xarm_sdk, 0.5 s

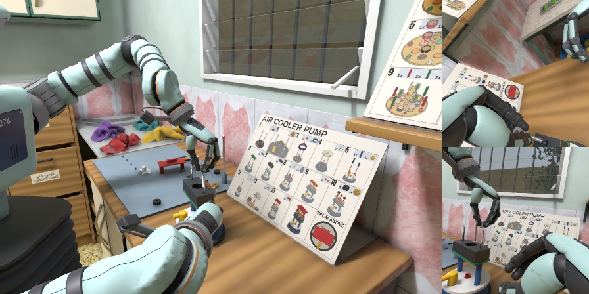R 568 -114 164, -30 69 -66, 65 65 39, 12, tips 13 27 105, 18 51 106, 4 52 105. L 558 46 212, -1 -1 -100, -98 18 1, 4, tips 13 -29 105, 18 -43 105, 4 -48 105. Base. Camera 647 -561 464, -7 95 -32, 100 7 -1
right.set_servo_cartesian([568.1, -114.3, 163.8, 149.4, -40.3, 155.8])
right.set_gripper_position(130)
right.move_thumb(12.6, 26.6, 104.7)
right.move_index(18.0, 51.4, 105.7)
right.move_middle(3.7, 51.6, 105.1)
left.set_servo_cartesian([557.9, 45.7, 211.9, 179.7, -0.7, -100.1])
left.set_gripper_position(41)
left.move_thumb(13.0, -29.2, 104.5)
left.move_index(17.9, -42.8, 105.0)
left.move_middle(4.1, -48.5, 105.4)
base.move(0.0, 0.0, 0.0)

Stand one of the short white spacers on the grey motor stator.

right.set_servo_cartesian([568.0, -114.3, 163.8, 149.4, -40.3, 155.8])
right.set_gripper_position(134)
right.move_thumb(12.1, 26.1, 104.4)
right.move_middle(3.0, 51.1, 105.0)
left.set_servo_cartesian([558.5, 44.1, 199.3, 179.7, -0.7, -100.1])
left.set_gripper_position(0)
left.move_thumb(13.2, -42.3, 100.2)
left.move_index(16.7, -37.0, 102.2)
left.move_middle(4.2, -40.0, 101.4)
